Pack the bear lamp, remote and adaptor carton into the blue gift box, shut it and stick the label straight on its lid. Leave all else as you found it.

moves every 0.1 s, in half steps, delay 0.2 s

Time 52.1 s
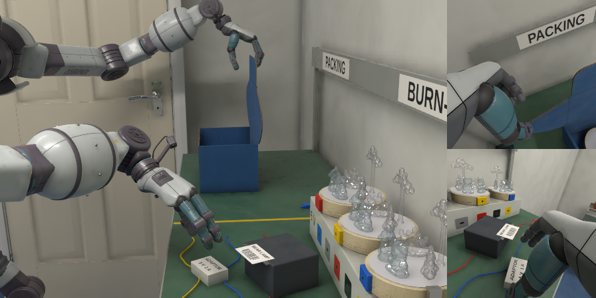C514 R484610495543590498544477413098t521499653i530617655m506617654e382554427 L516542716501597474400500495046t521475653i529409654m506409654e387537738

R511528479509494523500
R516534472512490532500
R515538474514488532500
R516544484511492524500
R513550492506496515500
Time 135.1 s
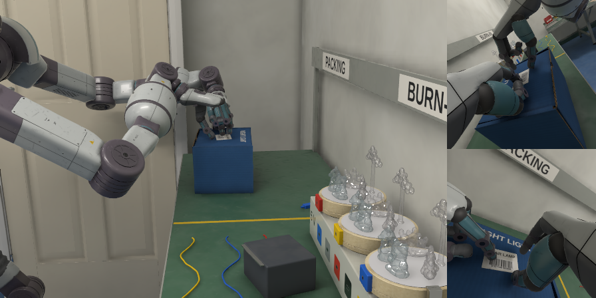C514 R492588646531595503593470479022t520528653i522586655m509554592e429587545 L492599680509595469472533590000t544404617i540361648m507450581e375567735

L503498494i500505502
L503482488i500506502
L501482474i500505502
L501490462i500502501e506494501
Rt500497501 L500508470i500499500e504498500
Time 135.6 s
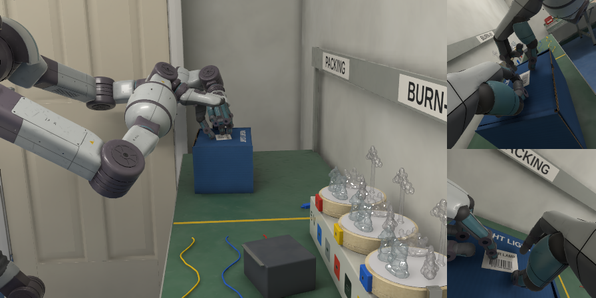C514 R492588646531595503593471480022t521528653i522586655m509554592e429587545 L492597676509595470472531591000t544404617i540366650m507450581e376567735

L501518490i500498499
L502524500
L502524502
L502522500
Rt501496500 Li500502501
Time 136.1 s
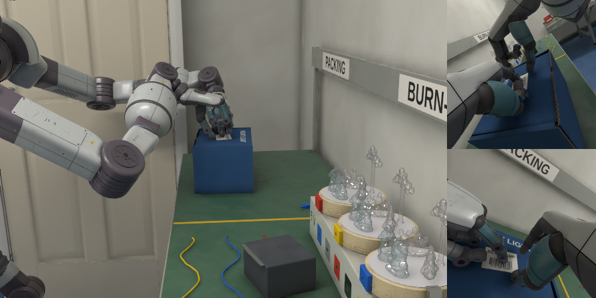C514 R492588646531595503593470480021t521528654i522586655m509554592e430587545 L492599674509595469472532590000t544404617i540361648m507450581e376567735

hold
Li500503502
Li499504502
Li499505503
R504506500t501496501 L502512496i499507503
R508500501 L504498498i499508503
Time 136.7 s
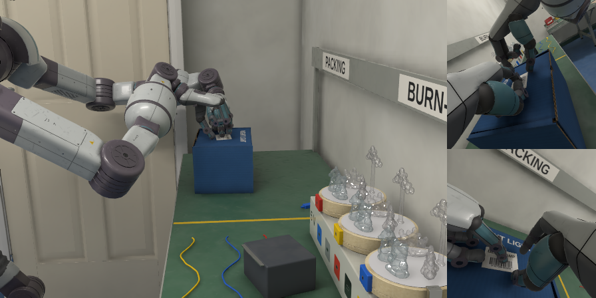C514 R492588646531595503593470480021t521528653i522586655m509554592e430587545 L492599674510594468472534590000t544404617i541360648m507450581e375568735

R512492501 L506484503
R522492501 L514484520i499507503
R528496501t500502500 L520490537
R522506503t500504500 L516504534i500498499
R512512503t500504499 L510518519i500496498
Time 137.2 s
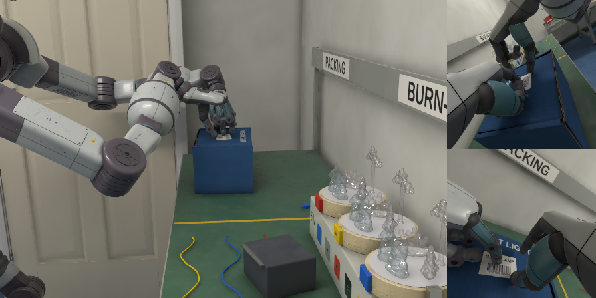C514 R497587646531595502593470480024t522526654i522586655m509554592e431586545 L495597679509595470472531591000t544404617i540368652m507450581e378566734

R504518500t500503499e499502494 L505524507i500497499
R502520498 L504524502i500499500
R504520498 L504522498
R504518500 L506520497
R504518502 L509518495i499504501
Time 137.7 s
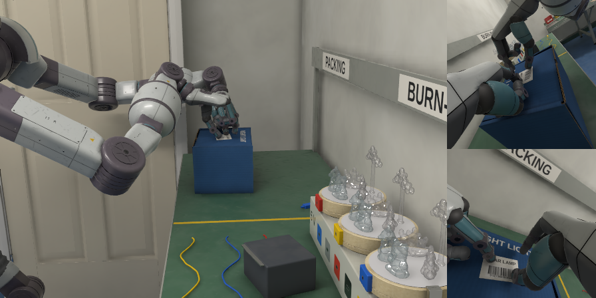C514 R497588647531595503593470480018t522532652i522586655m509554592e430586545 L496599681510594468472533590000t544404617i541360648m507450581e378568733

R502516502t499497501 L509516495i499505502
L509516495i498506502
R502516500t499495502 L509516495
Rt499494502 L509516495i497506503
Rt499492502
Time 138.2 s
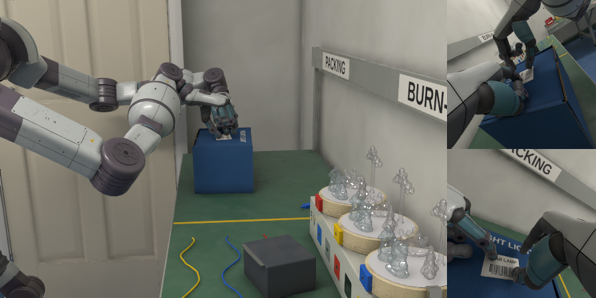C514 R496588647531595503593471480015t522534652i522586655m509554592e430586545 L497599680509594467473534590000t544404617i542361648m507450581e379568732

R506516501t499490502 Li497507503
Li496508503
Rt499489502
R502516502t499488502 L506516497i496508503
R500516504t499487502 L508516497i496508503
R498516504t498486502 L510516497i496508503
R497516506t498485502 L510518497i495509504
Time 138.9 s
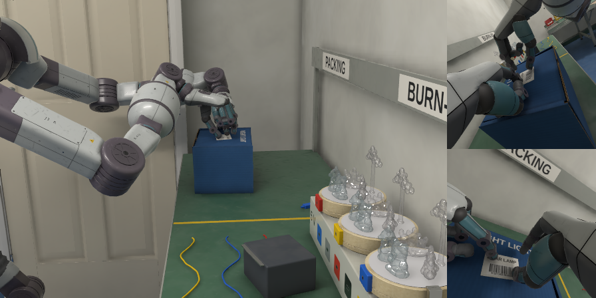C514 R496588647531595503593470479015t522535653i522586655m509554592e430586545 L497599680509594467473534590000t544404617i542362649m507450581e380568732

R495516505t498484502 L510518497
R495516505t499483502 L508518497
Rt499482501 L508518497
Rt499482501 Li494509503
R502518502t499482501
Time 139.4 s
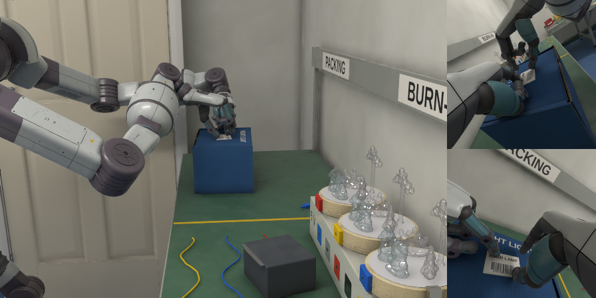C514 R495588648531595503593470479017t521533653i522586655m509554592e430587546 L498599679509594467473535590000t544404617i541363650m507450581e381569732

hold
R502516502t498483502 L506516501
R502506504t498486502 L508500503
R501496508e514476498 L507486507
R500494520e524458501 L509484529
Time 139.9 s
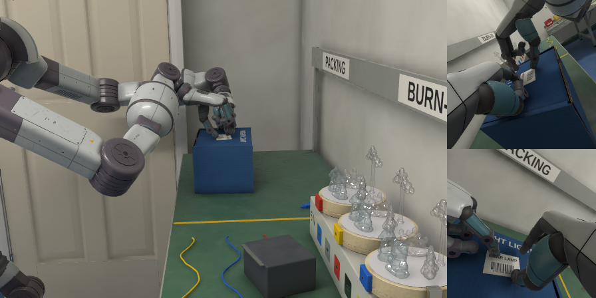C514 R495587647531595503593470479023t521527654i522586655m509554592e430587546 L498598679509594467473534590000t544404617i539364650m507450581e381568732

R496496530t500493500e527452509 L506490553
R493498539t501499500e524454517 L504498565i502497499
R495500542t501503500e522454521 L504502563i504494498
R497502538t501508499e518454520 L505508543i504494498
R496504530t501510499e516458516 L504518521i502496498
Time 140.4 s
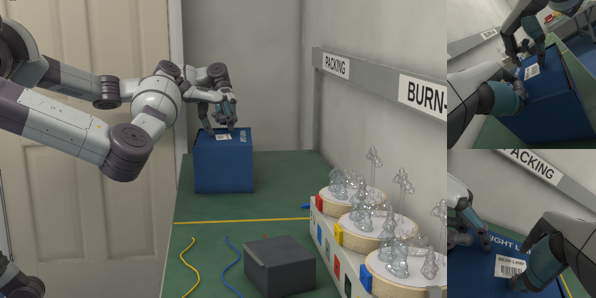C514 R494587655531595502593470480031t520519655i522586655m509554592e436575549 L500596692509595470472532591000t544404617i538368651m507450581e382565733

R498508518t501508499e513470508 L501524506i501498499
R499514508e508482499 L500522502
R504510502e509484495 L500518498
R508508501t500501500e509482495 L502516496
R510508501e509480495 Li500504502
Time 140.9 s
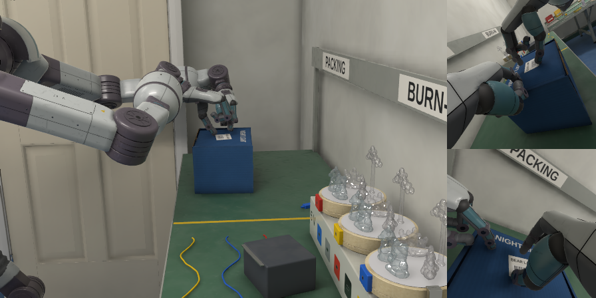C514 R493588660531595502593470480020t521529653i522586655m509554592e439567551 L500599695510595469472533590000t544404617i540361648m507450581e382566732

R512506501e509478495 Li500505502
R512506499e509480495 Li500506503
R512508499e509480495 Li500507503
R512508499t502502500e508480497
R514508500t503503500e508480497
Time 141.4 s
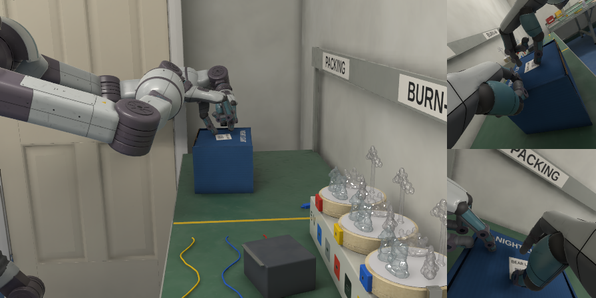C514 R495588660531595503593470480022t520527653i522586655m509554592e442561550 L500599695510594468472534590000t544404617i540361649m507450581e382566732

Rt503505500e504488498 Li501507502
hold
Rt504507499 Li501508503
Rt504508499
Rt505509499
R498504500t505509499e506484497 Li500508503
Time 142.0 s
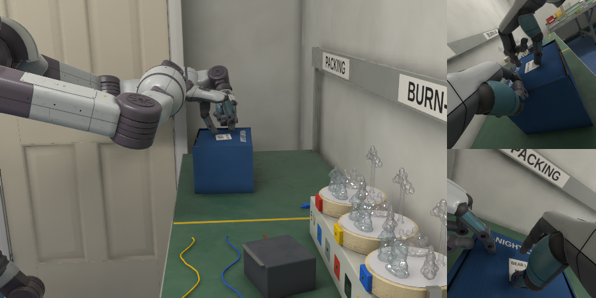C514 R495588660530595502594471480024t520526654i522586655m509554592e443558549 L500599695510594468472534590000t544404617i540362649m507450581e382566732

R488500497t505510499e511468491
R484490484t505509499e511472479 Li500509503
R482482466e508486467
R487488442t499503499e507500444
R495496421t494497500e505506424 L498512498i499510503
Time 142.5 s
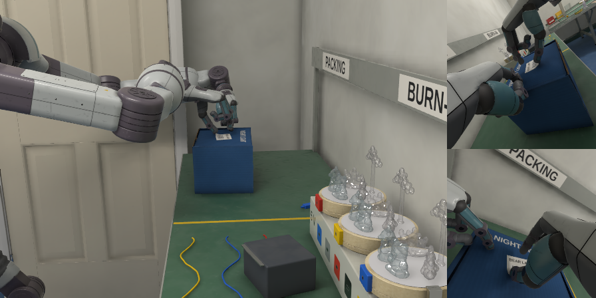C514 R491585655531595502593470480013t528537653i522586655m509554592e445553545 L500599695510594467472534590000t544404617i541362649m507450581e382566732

R500502413t496494501e504506416 L500496496
R502504416t497494501e500504417 L499484494i499510504
R499506423e497506425 L493484477
R497508437e496506437 L485488458
R497518461t499499500 L478496445i500497499e483500510
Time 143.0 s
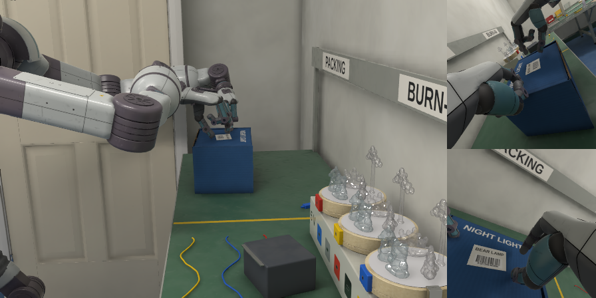C514 R491586634531595503593470480019t522531653i522586655m509554592e445555525 L499596691509595470471532591000t544404617i540372653m507450581e381565733

R500520484 L480496445i500493497e483500510
R500516498 L480500445i500493497e485504506
R502510502 L482506445e488508503
L489510460
Rt500498501 L493520477
